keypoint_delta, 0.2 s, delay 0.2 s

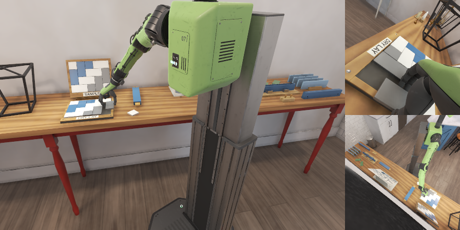R -387 598 1137, 4 100 2, -97 4 -23, 46, tips 14 13 124, 24 74 125, 6 74 126, -10 44 56. Base. Camera 628, 1 51 86, 100 -2 0

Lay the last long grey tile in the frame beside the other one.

R507499509496504486477494480t500497500i500506500m500507500r500500501 B500500500
